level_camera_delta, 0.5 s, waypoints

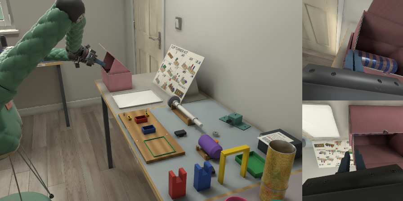R -313 445 1591, 71 60 37, -54 12 83, 16. L -356 504 1829, 85 38 36, 40 -5 -91, 2. Base. Camera 643, -1 40 92, 100 2 0

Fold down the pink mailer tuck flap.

R497462484473467508540 L500501500500500501501 B500500500
